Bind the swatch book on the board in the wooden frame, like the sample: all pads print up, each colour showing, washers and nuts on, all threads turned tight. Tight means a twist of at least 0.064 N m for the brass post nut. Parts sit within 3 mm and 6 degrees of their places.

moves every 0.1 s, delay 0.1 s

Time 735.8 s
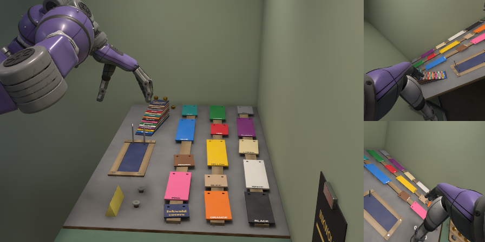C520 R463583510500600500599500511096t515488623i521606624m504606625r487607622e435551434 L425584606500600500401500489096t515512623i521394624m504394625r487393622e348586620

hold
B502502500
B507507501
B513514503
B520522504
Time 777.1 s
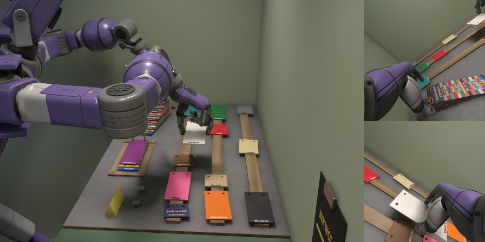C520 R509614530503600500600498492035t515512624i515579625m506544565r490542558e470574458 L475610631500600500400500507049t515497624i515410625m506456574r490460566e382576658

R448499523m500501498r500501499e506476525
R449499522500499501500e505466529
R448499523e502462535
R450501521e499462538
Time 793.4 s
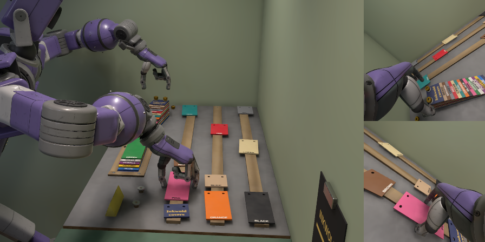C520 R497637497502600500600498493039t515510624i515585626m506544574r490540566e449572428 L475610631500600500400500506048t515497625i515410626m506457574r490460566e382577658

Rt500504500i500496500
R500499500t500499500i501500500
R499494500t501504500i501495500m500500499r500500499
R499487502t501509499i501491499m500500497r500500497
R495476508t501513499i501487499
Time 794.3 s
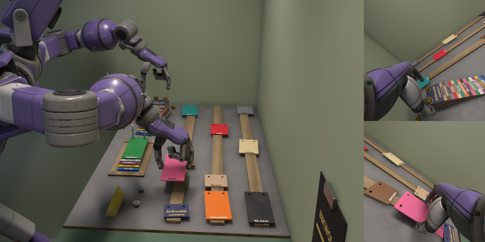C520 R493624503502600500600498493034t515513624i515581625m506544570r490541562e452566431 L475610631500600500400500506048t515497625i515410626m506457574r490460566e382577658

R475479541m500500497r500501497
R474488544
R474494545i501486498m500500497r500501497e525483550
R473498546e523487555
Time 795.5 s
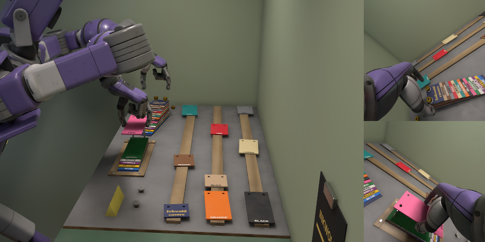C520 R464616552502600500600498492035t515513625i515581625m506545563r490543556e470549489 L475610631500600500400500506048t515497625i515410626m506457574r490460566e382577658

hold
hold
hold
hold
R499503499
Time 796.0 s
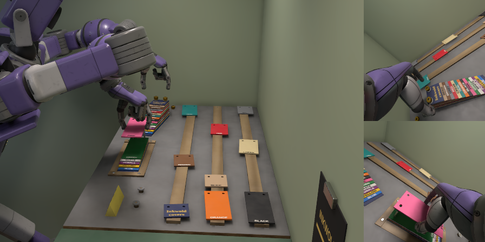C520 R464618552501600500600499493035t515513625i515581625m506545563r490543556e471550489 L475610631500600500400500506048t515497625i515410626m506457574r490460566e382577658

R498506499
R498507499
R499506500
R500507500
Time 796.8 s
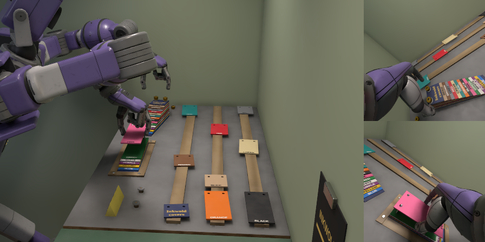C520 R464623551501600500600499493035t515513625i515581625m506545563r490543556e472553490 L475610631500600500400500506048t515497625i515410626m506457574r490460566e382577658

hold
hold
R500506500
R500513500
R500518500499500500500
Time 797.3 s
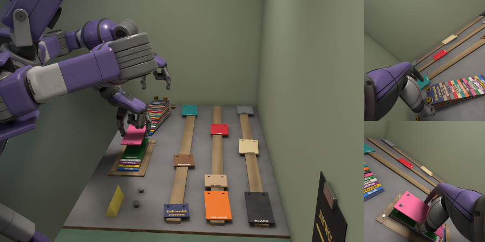C520 R464625551501600500600499493035t515513625i515581625m506545563r490543556e472553490 L475610631500600500400500506048t515497625i515410626m506457574r490460566e382577658

R500521500
R500517500
R500511500
hold
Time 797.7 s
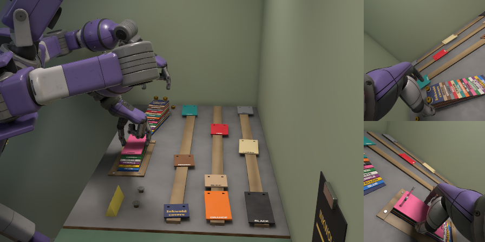C520 R464632551501600499600499493035t515513625i515581625m506545563r490543556e473558493 L475610631500600500400500506048t515497625i515410626m506457574r490460566e382577658

R500501500
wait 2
Rt500507500i500493500
R500499500t500499500i500499500
Ri500501500
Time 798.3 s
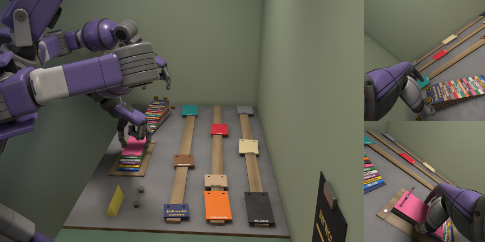C520 R464633551501600499600498493035t515513625i515581625m506545563r490543556e473559493 L475610631500600500400500506048t515497625i515410626m506457574r490460566e382577658

R500498500t500499500i500502500
R500494500t500499500i500502500
R500486500t500497500i500503500
R500474500t500492500i500507500m500499504r500499504
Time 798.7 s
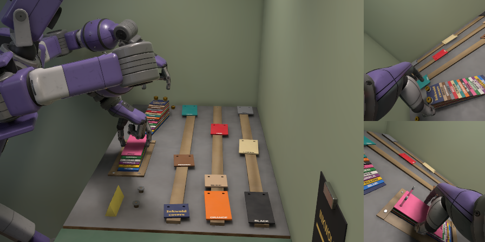C520 R464631551501600499600499493038t515511625i515583625m506545563r490543556e473558492 L475610631500600500400500506048t515497625i515410626m506457574r490460566e382577658

R502463498m500498507r500498506
R512464489m500499509r500497507
R522472478r500499505
R531484468m500501504r500500504
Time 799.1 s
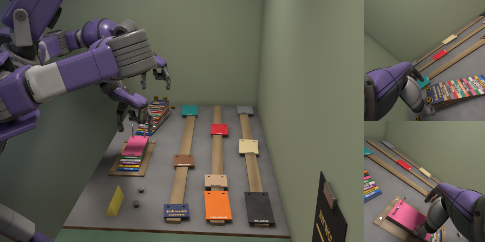C520 R466618550501600499600498493048t515504625i515590625m506543569r490541561e471551486 L475610631500600500400500506048t515497625i515410626m506457574r490460566e382577658

R537494463e492501446
R539500461500500499500m500500502e489505447
R539500461r500500501
R538500462
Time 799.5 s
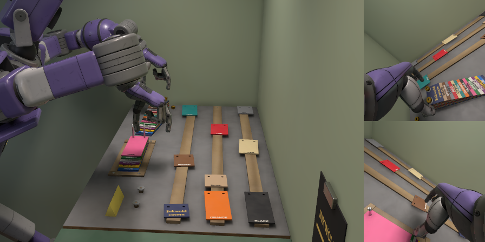C520 R480614535501600500600499493049t515503625i515590625m506544573r490541565e468550464 L475610631500600500400500506048t515497625i515410626m506457574r490460566e382577658

R538500462
R539500461
R538500461
R538500461e483508472
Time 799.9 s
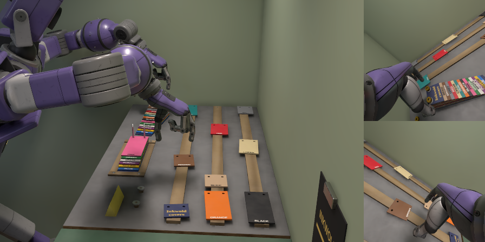C520 R496614519502600500600498493049t515503625i515590625m506543574r490540566e461555446 L475610631500600500400500506048t515497625i515410626m506457574r490460566e382577658

R538501461e484507476
R538500462e487507482
R539500462500499500500
R538501463
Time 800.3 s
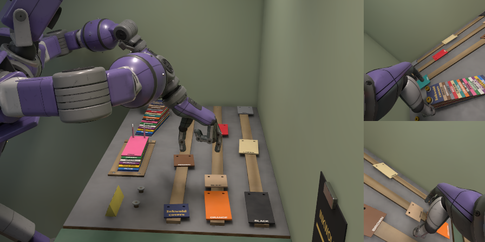C520 R513614502501600500600499493049t515503625i515590625m506543574r490540566e455559436 L475611631500600500400500506048t515497625i515410626m506457574r490460566e382577658

R538504462
R537509462
R537514463
R535521465
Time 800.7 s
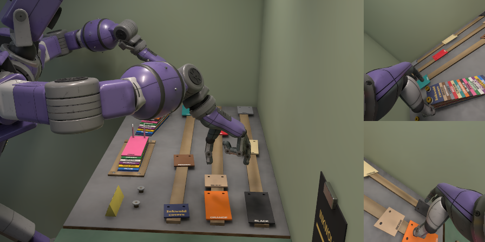C520 R529616486501600500600499494049t515503625i515590625m506543574r490540566e452563432 L475610631500600500400500506048t515497625i515410626m506457574r490460566e382577658

R531526469e505508504
R524529476
R516528485
R507522494
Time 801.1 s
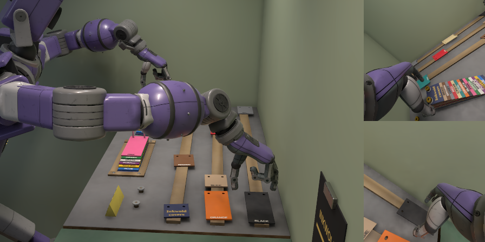C520 R542626473501600500600499494049t515503625i515590625m506543574r490540566e454567433 L475610631500600500400500506048t515497625i515410626m506457574r490460566e382577658

R502514498
R500507500
hold
hold
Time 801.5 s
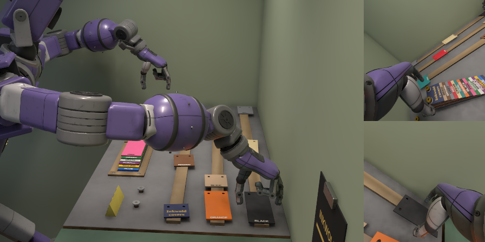C520 R544633471501600500600499494049t515503625i515590625m506543574r490540566e455569434 L475610631500600500400500506048t515497625i515410626m506457574r490460566e382577658

hold
hold
R501506501t500504500i500494500
R501512502
R500510502i500494500
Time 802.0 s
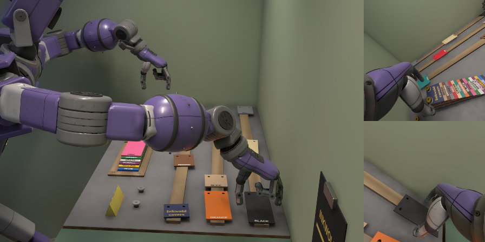C520 R544634471501600500600499494048t515503625i515589625m506543574r490540566e456570434 L475610631500600500400500506048t515497625i515410626m506457574r490460566e382577658

Rt500503500i500495500
R500500500t500503500i500495500
Rt500503500i500495500
Rt500503500i500495500
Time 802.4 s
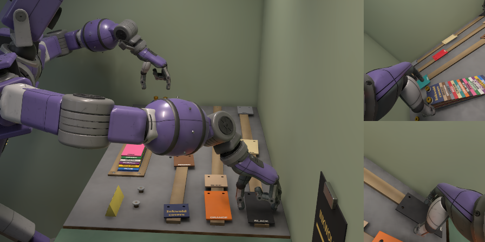C520 R544636472501600500600499494040t515508625i515582625m506543574r490540566e456571435 L475610631500600500400500506048t515497625i515410626m506457574r490460566e382577658

R500499500t500503500i500495500
R499494501t500502500i500497500
R498486502t500507499i500493499m500500497r500500498
R493475507t500513499i501488498r500500497
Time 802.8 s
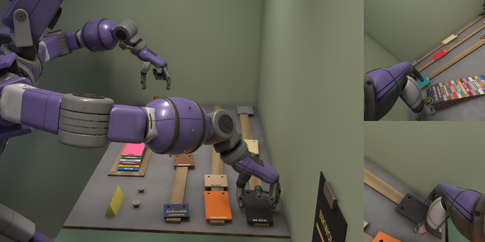C520 R544635472501600500600499494038t515509625i515579625m506543574r490540566e456570435 L475610631500600500400500506048t515497625i515410626m506457574r490460566e382577658

R487467513m500500497
R479463522t501515499i502486498m500500497r500500497
R473465528m500500497r500500497e494483497
R468472533m500500497
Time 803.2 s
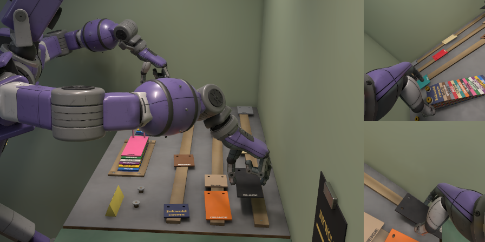C520 R537621479502600500600498494036t515510624i515578625m506544570r490541562e454566433 L475610631500600500400500506048t515497625i515410626m506457574r490460566e382577658

R465481536m500500497r500501497
R463490538
R462496540m500500497r500501497
R461499540
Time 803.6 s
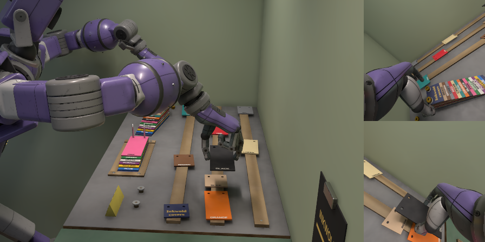C520 R522614494502600500600498494036t515510624i515578625m506544567r490541559e453561433 L475610631500600500400500506048t515497625i515410626m506457574r490460566e382577658

R461499540m500500497r500501498e510489515
R462499539e512487519
R462500539
R462500540m500501499r500501499
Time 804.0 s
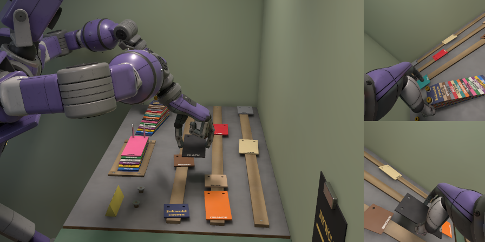C520 R506614511502600500600498494036t515510624i515578625m506544564r490542557e457557439 L475610631500600500400500506048t515497625i515410626m506457574r490460566e382577658

R461500540
R462499539500501501500
R462499539e516487542
R462500539e514486545
